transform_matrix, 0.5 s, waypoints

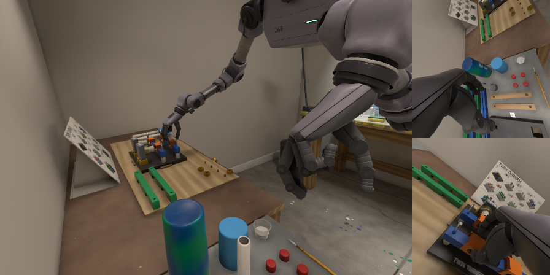R 357 -504 126, 4 1 -100, 100 -2 4, 37, tips 15 21 124, 23 73 126, 5 73 125, -11 40 65, -27 38 58. L 450 343 298, 4 38 -93, -52 80 30, 65, tips 15 -7 125, 24 -86 125, 5 -87 125, -11 -40 66, -27 -37 60. Base. Camera 727 463 466, -49 -81 -32, -85 53 -5
right matrix: 0.023 0.999 0.036 0.357 1.000 -0.024 0.007 -0.504 0.008 0.036 -0.999 0.126; gripper: 0.037; thumb: 0.015 0.021 0.124; index: 0.023 0.073 0.126; middle: 0.005 0.073 0.125; ring: -0.011 0.040 0.065; little: -0.027 0.038 0.058
left matrix: -0.853 -0.520 0.042 0.450 -0.468 0.799 0.376 0.343 -0.229 0.301 -0.926 0.298; gripper: 0.065; thumb: 0.015 -0.007 0.125; index: 0.024 -0.086 0.125; middle: 0.005 -0.087 0.125; ring: -0.011 -0.040 0.066; little: -0.027 -0.037 0.060
base: 0.000 0.000 0.000

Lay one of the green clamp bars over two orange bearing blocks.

right matrix: 0.022 0.999 0.036 0.398 1.000 -0.023 0.007 -0.444 0.008 0.035 -0.999 0.172; gripper: 0.036; index: 0.022 0.072 0.126; middle: 0.005 0.072 0.125; ring: -0.011 0.040 0.066; little: -0.027 0.038 0.059
left matrix: -0.852 -0.522 0.038 0.450 -0.470 0.795 0.383 0.343 -0.230 0.308 -0.923 0.298; thumb: 0.015 -0.007 0.124; index: 0.024 -0.086 0.126; middle: 0.005 -0.088 0.125; ring: -0.011 -0.040 0.065; little: -0.027 -0.038 0.060
